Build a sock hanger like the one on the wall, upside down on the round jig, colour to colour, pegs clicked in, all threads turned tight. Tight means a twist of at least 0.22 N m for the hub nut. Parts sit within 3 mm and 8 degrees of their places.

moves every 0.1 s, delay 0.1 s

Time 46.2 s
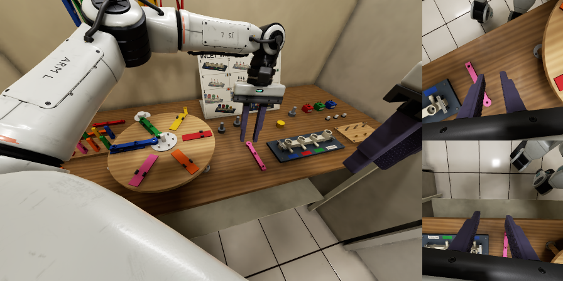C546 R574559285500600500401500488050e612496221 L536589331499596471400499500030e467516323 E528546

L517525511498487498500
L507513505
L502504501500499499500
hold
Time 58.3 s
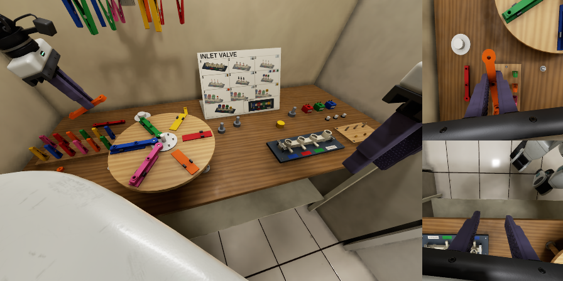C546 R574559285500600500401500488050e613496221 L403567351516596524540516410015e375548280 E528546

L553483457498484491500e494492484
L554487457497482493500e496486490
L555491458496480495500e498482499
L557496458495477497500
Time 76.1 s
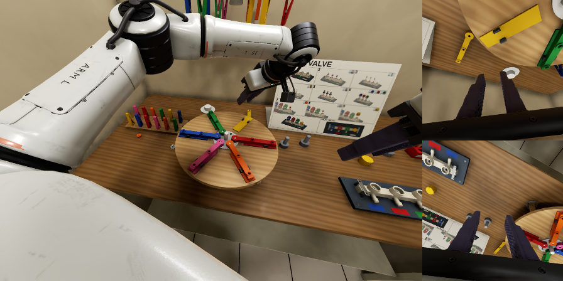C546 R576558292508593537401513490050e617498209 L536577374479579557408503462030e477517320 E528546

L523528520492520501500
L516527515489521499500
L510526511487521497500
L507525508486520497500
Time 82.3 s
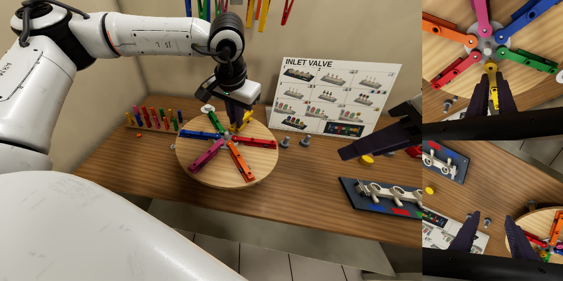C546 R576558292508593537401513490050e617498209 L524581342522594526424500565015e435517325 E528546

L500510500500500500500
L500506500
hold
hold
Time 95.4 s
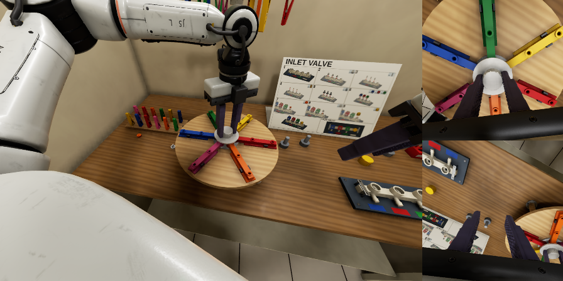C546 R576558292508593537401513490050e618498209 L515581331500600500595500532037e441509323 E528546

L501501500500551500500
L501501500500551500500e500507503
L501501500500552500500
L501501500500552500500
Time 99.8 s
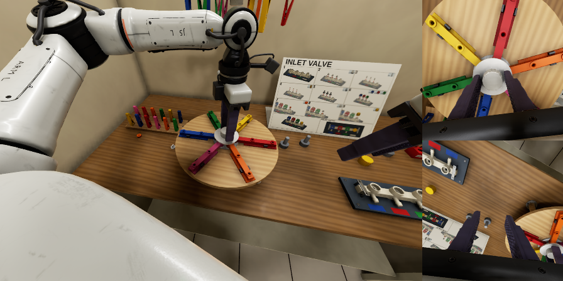C546 R576558292508593537401513490050e617498209 L515582331500600500530500404047e441516326 E528546

L500500500500446500500
L500500500500447500500
L500500500500447500500
L500499500500447500500e500489496
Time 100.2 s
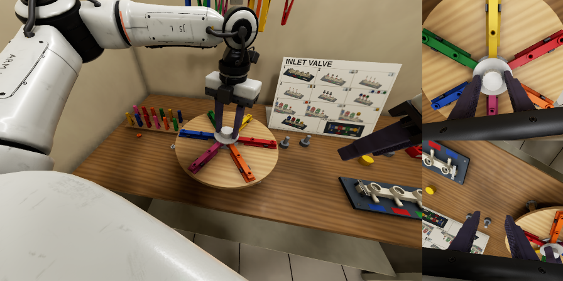C546 R576558292508593537401513490050e617498209 L515582331500600500590500456047e441513325 E528546

L500500500500448500500
L500500500501452500500
L500500500500458500500
L500499500500465500500
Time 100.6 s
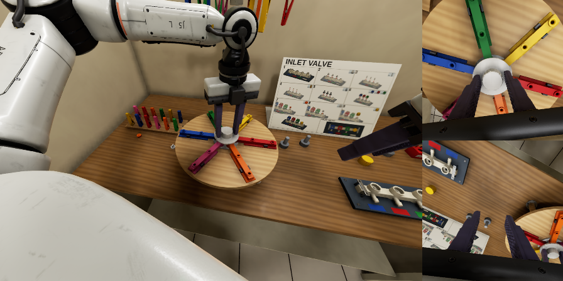C546 R576558293508593537401513490050e617498209 L515582331500600500595500532047e441509323 E528546

L500500500500472500460
L500501500500484500460
L500500500500495500460
L501499500500500500463
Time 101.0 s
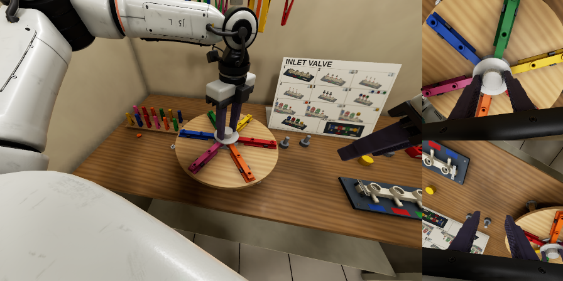C546 R576558292508593537401513490050e617498209 L515582331500600500573500568038e441507322 E528546

hold
hold
L500500500500511500500
L500500501500523500500
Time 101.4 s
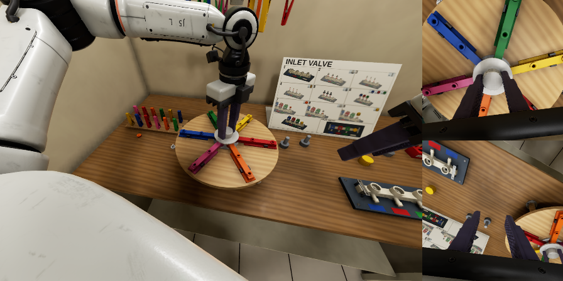C546 R576558292508593537401513490050e618498209 L515582331500600500575500566037e441507322 E528546

L500501501500530500500
L500501501500536500500e499503501
L500501501500543500500
L500501500500548500500
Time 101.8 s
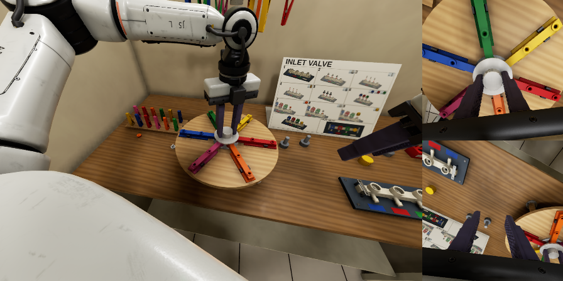C546 R576558293508593537401513490050e618498209 L515582332500600500598500522037e441509323 E528546

L500501500500551500500
L500501500500551500500
L500501501500551500500
L500501501500552500500e500505502
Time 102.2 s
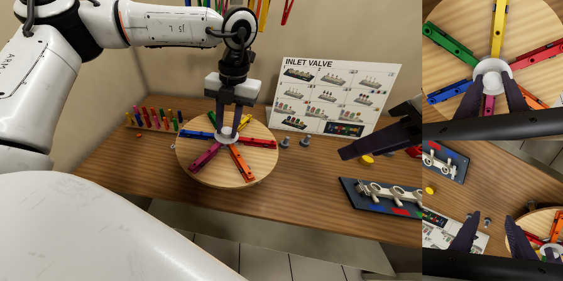C546 R576558293508593537401513490050e618498209 L515582332500600500585500448037e441513325 E528546

L500500501500551500500
L500500501500551500500
L500500501500551500500
L500500501500551500500
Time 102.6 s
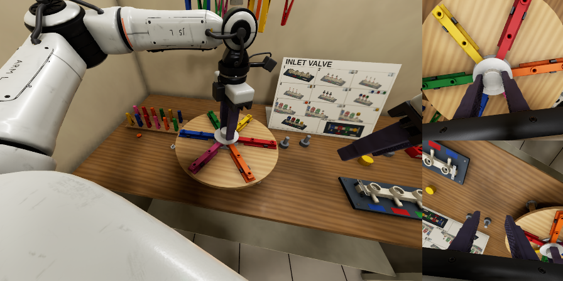C546 R576558293508593537401513490050e618498209 L515582332500600500524500403037e440516326 E528546

L500500501500552500500e501504501
L500500501500552500500
L500500501500551500500
L500500501500551500500
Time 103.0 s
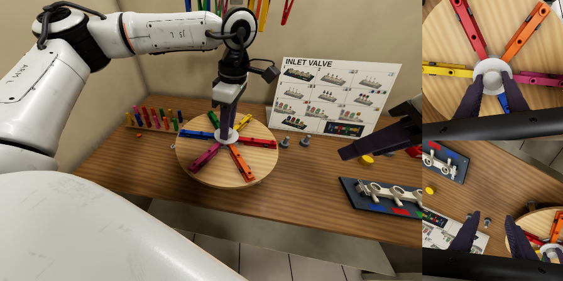C546 R576558292508593537401513490050e617498209 L515582332500600500448500415037e440519327 E528546

L500500501501551500500
L500500501501551500500e501502501
L500500501500551500500
L501500501500552500500
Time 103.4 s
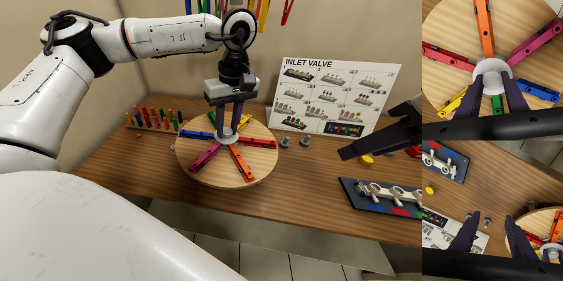C546 R576558293508593537401513490050e617498209 L515582331500600500403500476037e441521327 E528546

L501500501501552500500
L501500501501550500500
L500500501500545500500e500501500
L501500501500539500500
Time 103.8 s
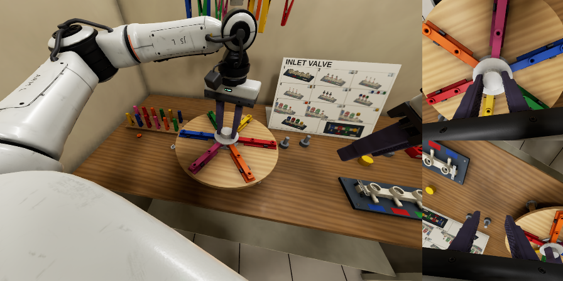C546 R576558292508593537401513490050e618498209 L515582331500600500414500550037e441524328 E528546

L501500501501533500500
L501500501501526500510
L501500501500515500500
hold
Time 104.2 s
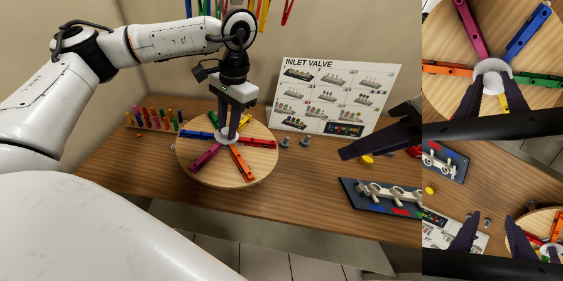C546 R576558293508593537401513490050e618498209 L515582332500600500444500583037e441525328 E528546

hold
hold
hold
L500500499500498500500
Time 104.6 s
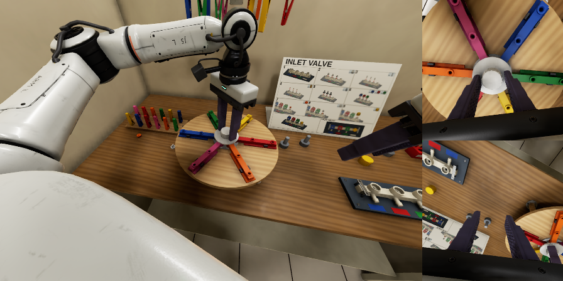C546 R576558292508593537401513490050e617498209 L515582332500600500446500584047e441525328 E528546

L500500499500489500500
L500500500500479500500
L499500500500470500500
L499500500500464500500
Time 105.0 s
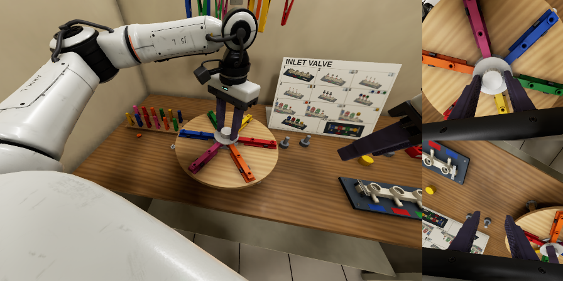C546 R576558292508593537401513490050e618498209 L515582332500600500428500570047e441525328 E528546

L500500500500458500500e500495499
L500500500500452500500
L500500500500449500500
L500500500500449500500e499492498
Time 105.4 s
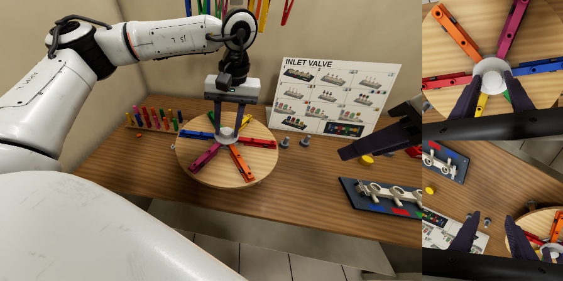C546 R576558293508593537401513490050e617498209 L515582332500600500400500510047e441523328 E528546

L500500500500449500500
L500499500500449500500
L500500500500449499500
L500500500500449499500
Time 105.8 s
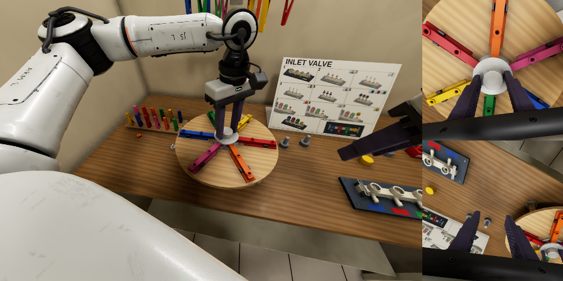C546 R576558292508593537401513490050e617498209 L515582332500600500423500437047e441520327 E528546

L500500500500449500500
L500500500500448500500e501492498
L500500500500448500500
L500499500500449500500
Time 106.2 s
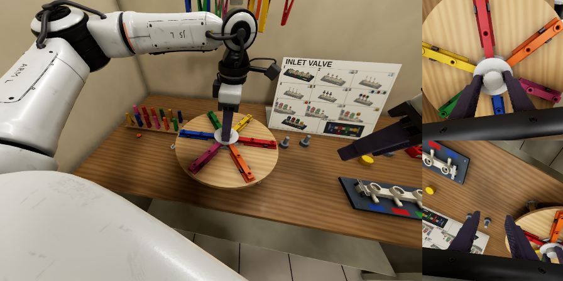C546 R576558293508593537401513490050e617498209 L515582332500600500490500400047e441518326 E528546

L500500500500449500500
L500500500500449500500e500492497
L500500500500449500500
L500500500500449500500
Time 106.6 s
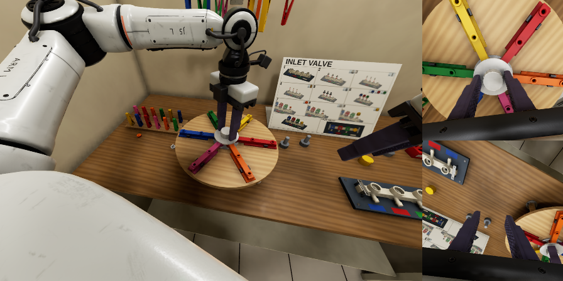C546 R576558292508593537401513490050e618498209 L515582332500600500563500423047e441515325 E528546

L501500500500449500500
L500500500500449500500
L500499500500449500500e500489496
L500499500500450500500
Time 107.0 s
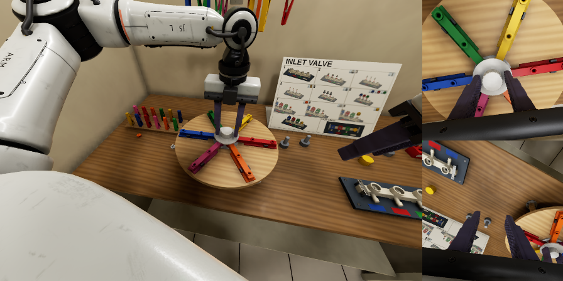C546 R576558292508593537401513490050e617498209 L515582332500600499599500490047e441512324 E528546

L500500499500455500500
L500501500500461500500
L500500500500467500500
L500499500500474500460
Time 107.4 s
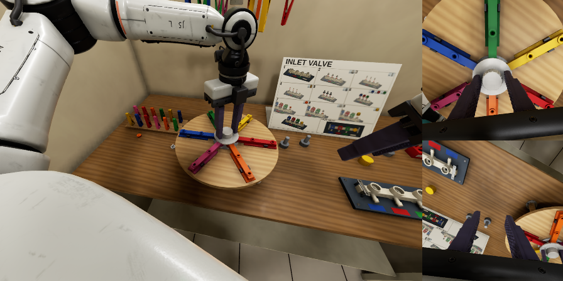C546 R576558292508593537401513490050e617498209 L515582332500600500585500552047e441509323 E528546

L500500500500485500460
L500500500500495500460
hold
L500500500500501500460
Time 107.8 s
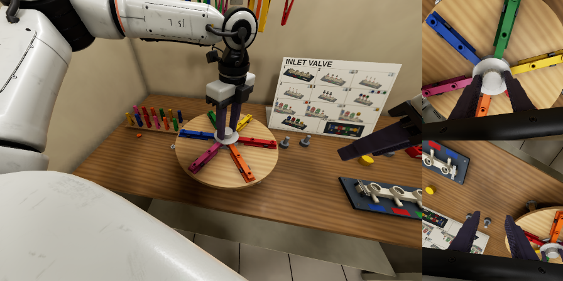C546 R576558292508593537401513490050e617498209 L515582331500600499574500568038e441508323 E528546

L501500500500500500490
L500500500500500500490
L500500500500500500490
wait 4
L500501501500511500500
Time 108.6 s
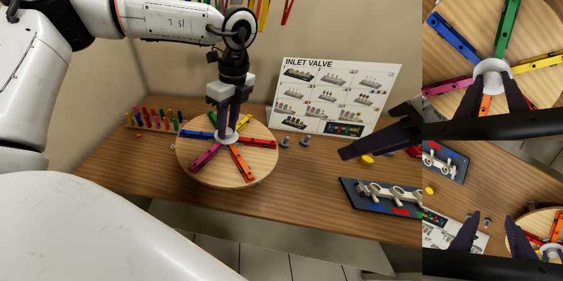C546 R576558292508593537401513490050e618498209 L515582331500600500574500568037e441508323 E528546

L500501501500523500500
L500501501500531500500
L500501501500536500500
L500501501501542500500e500504502
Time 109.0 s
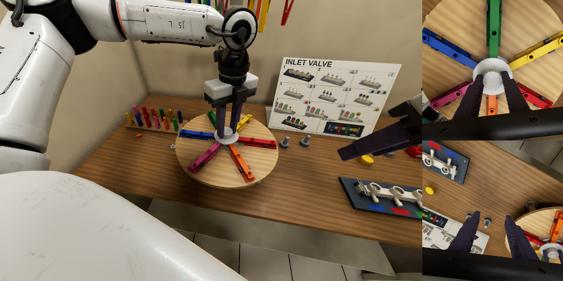C546 R576558293508593537401513490050e618498209 L515582332500600499590500543037e441510323 E528546

L500501500500548500500
L500501500500551500500
L500501500500551500500
L500501501500551500500
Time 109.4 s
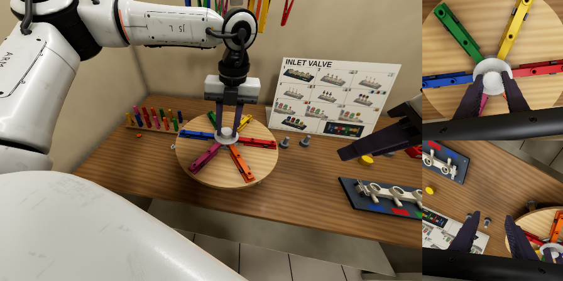C546 R576558293508593537401513490050e618498209 L515582332500600500597500474037e441513325 E528546

L500501501500552500500e499504501
L500501501500552500500
L500501501500551500500
L500501501500551500500
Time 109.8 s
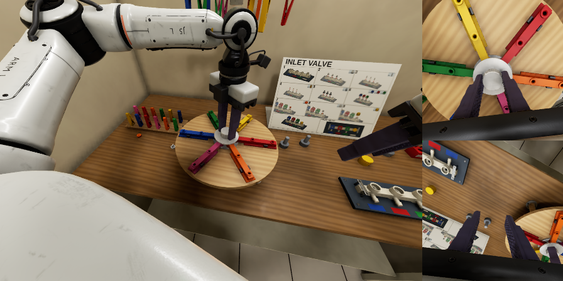C546 R576558293508593537401513490050e618498209 L515582332500600500550500413037e441515326 E528546

L500501501500551500500
L500501501500551500500
L500501501500551500500e500504501
L500501501500551500500
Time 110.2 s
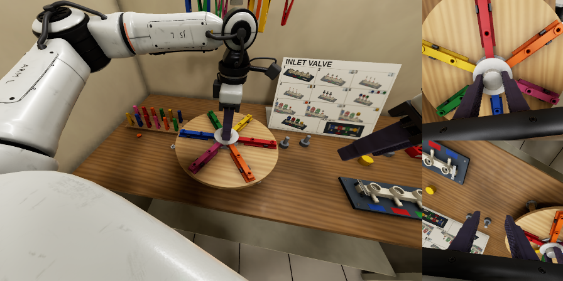C546 R576558293508593537401513490050e618498209 L515582332500600500474500403037e441519327 E528546

L500501501500551500500
L500501501500552500500
L500501501500552500500e500504501
L500501501500551500500
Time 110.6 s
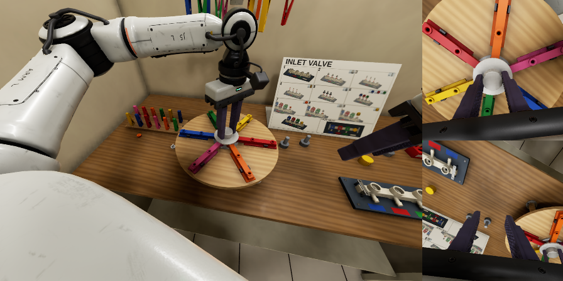C546 R576558293508593537401513490050e618498209 L515582332500600500413500450037e441521327 E528546

L500501501500551500500
L500501501500551500500
L500501501500550500500
L500501501500545500500e499500500
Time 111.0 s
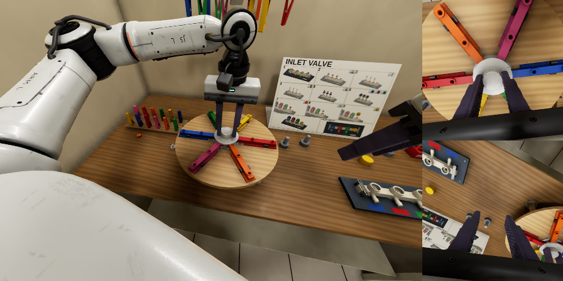C546 R576558293508593537401513490050e618498209 L515582331500600500403500526037e441523328 E528546

L500501501500539500500
L501501501500533500500
L501501501500526500510
L501501501500515500500
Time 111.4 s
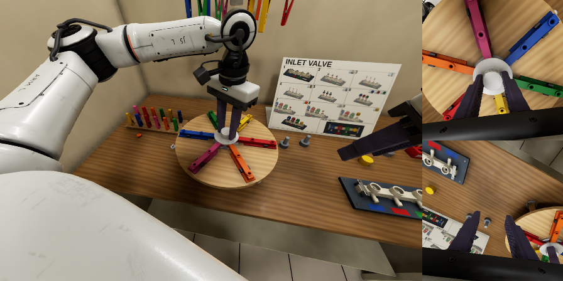C546 R576558293508593537401513490050e618498209 L515582332500600500436500577037e441524328 E528546

hold
hold
hold
L500500500500500500500
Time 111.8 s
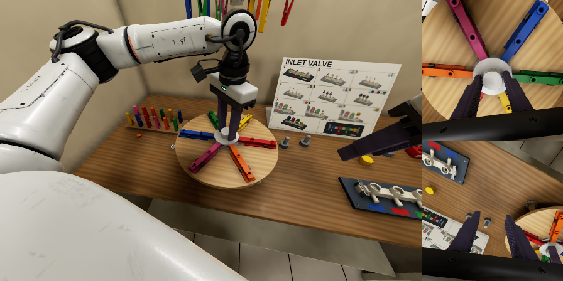C546 R576558292508593537401513490050e618498209 L515582332500600500447500584047e441525328 E528546

L500500499500498500500
L500500500500489500500
L500500500500479500500
L500499500500470500500
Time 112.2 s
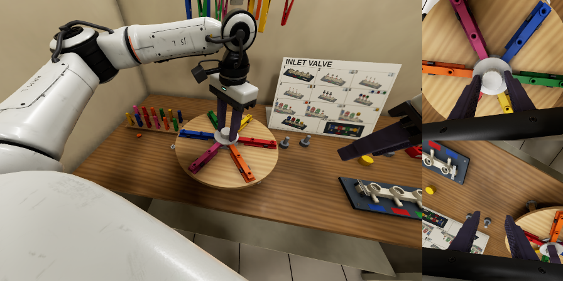C546 R576558292508593537401513490050e618498209 L515583332500600500441500580047e441525328 E528546

L500500500500464500500
L500500500500458500500
L500500500500452500500e498492498
L500500500500449500500
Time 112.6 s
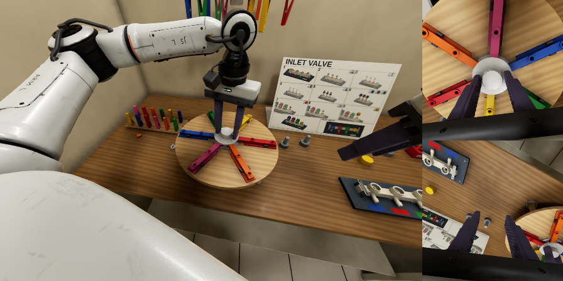C546 R576558292508593537401513490050e618498209 L515582332500600500408500538047e441524328 E528546

L500499499500449500500
L500500500500449500500
L500500500500448499500
L500500500500448499500
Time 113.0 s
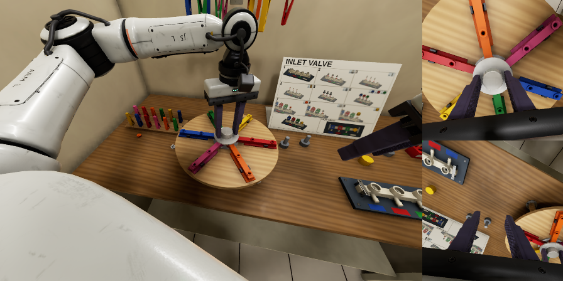C546 R576558292508593537401513490050e617498209 L515582332499600500407500463047e441521327 E528546

L500500500500449500500
L500500500500449500500e501491498
L500500500500449500500
L500500500500449500500
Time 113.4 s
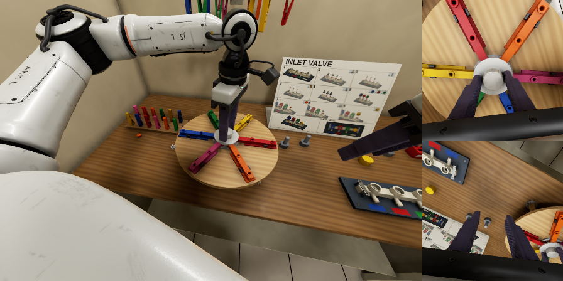C546 R576558292508593537401513490050e617498209 L515582332500600500461500408047e441519326 E528546

L500500500500449500500
L500499500500449500500
L500500500500448500500e499492497
L500500500500448499500
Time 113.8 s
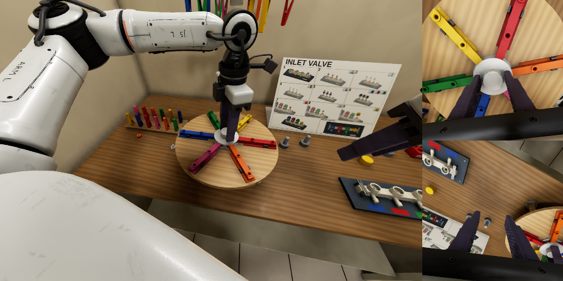C546 R576558292508593537401513490050e618498209 L515582332499600500537500407047e441517326 E528546

L500499500500449500500
L500500500500449500500
L500500500500449500500
L500500500500449500500e500489496
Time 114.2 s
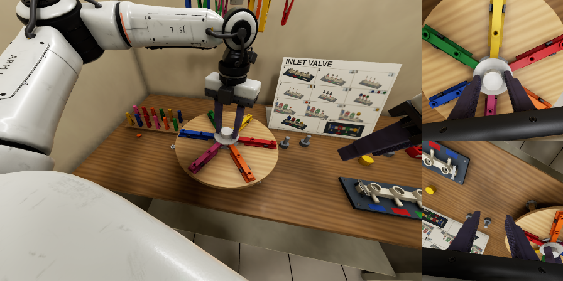C546 R576558292508593537401513490050e617498209 L515582332500600500592500461047e441513325 E528546

L500500500500450500500
L500500500500455500500
L500500500500461500500
L500500500500467500500
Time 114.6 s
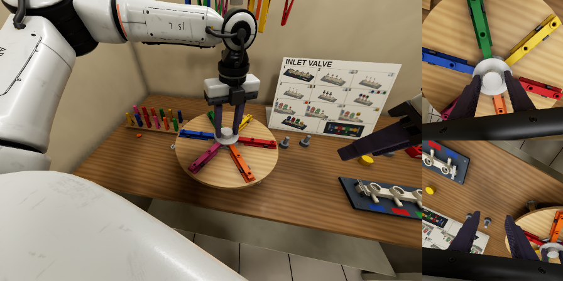C546 R576558293508593537401513490050e617498209 L515582332500600500594500534047e441510323 E528546

L500499500500474500460
L500500500500485500460
L500500500500495500460
hold
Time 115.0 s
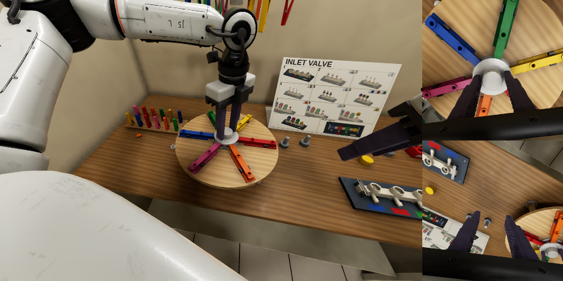C546 R576558292508593537401513490050e617498209 L515582332500600500574500567047e441508323 E528546

L500500500500500500460
hold
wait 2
L500500500500512500500
L500501501500525500500
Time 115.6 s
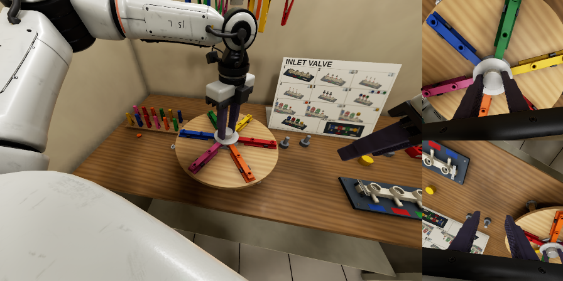C546 R576558293508593537401513490050e618498209 L515582332500600500574500568037e441508323 E528546

L500501501500536500500
L500501501500544500500
L500501500500550500500e499505502
L500501500500553500500
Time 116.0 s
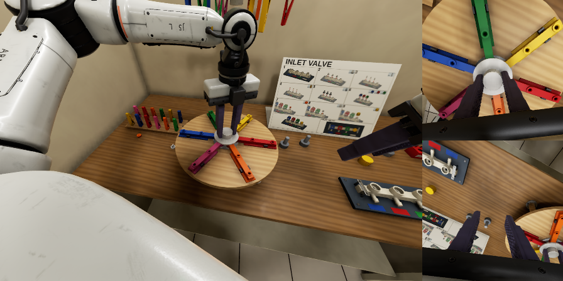C546 R576558293508593537401513490050e618498209 L515582332500600500597500522037e441511324 E528546

L500501500500554500500
L500501500500554500500
L499501500500555500500
L499501500500555500500e499506502
